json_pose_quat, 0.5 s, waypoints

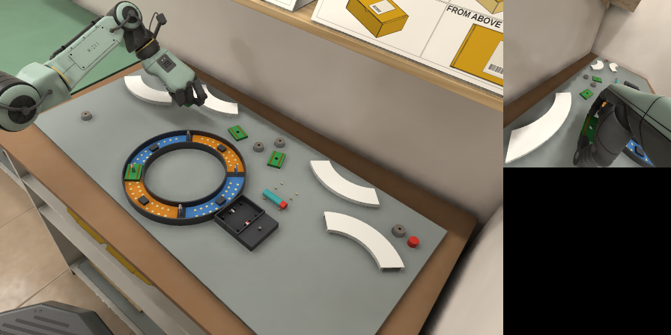R 678 -315 831, 22 -10 -97, -42 -91 0, 28, tips 21 23 131, 22 88 131, 8 53 77, -14 50 69. Base. Camera -176 -660 1510, 68 12 -72, 22 -97 5
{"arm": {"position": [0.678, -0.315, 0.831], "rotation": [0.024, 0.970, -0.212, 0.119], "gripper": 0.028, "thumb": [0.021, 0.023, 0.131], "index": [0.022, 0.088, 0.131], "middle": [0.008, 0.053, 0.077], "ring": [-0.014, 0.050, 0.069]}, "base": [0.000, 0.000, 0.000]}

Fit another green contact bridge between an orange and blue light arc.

{"arm": {"position": [0.581, -0.344, 0.834], "rotation": [0.014, 0.986, -0.114, 0.122], "gripper": 0.013, "thumb": [0.023, 0.034, 0.126], "index": [0.023, 0.080, 0.128], "middle": [0.008, 0.054, 0.076], "ring": [-0.014, 0.052, 0.067]}}
